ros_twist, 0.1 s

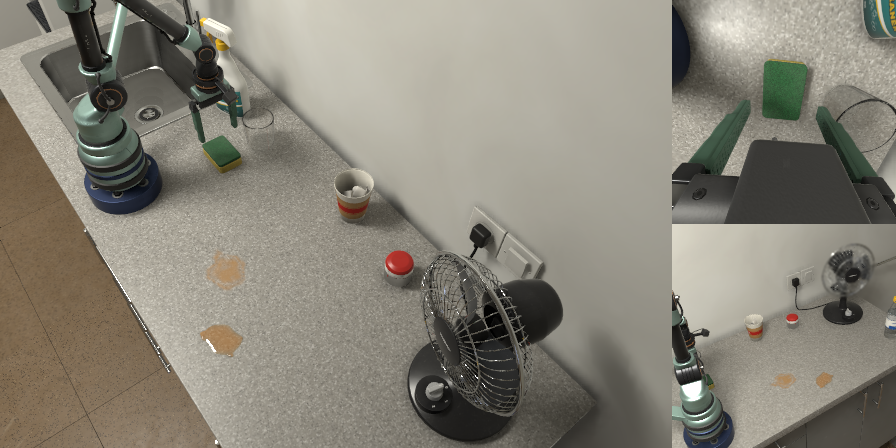R 213 132 100, -1 -1 -100, 70 71 -2, 80. Camera 633 -862 1081, -7 60 -79, 99 14 1

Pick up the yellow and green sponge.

twist: {linear: {x: 0.000, y: 0.000, z: 0.000}, angular: {x: 0.00, y: 0.00, z: 0.00}}
gripper: {position: 0.080}
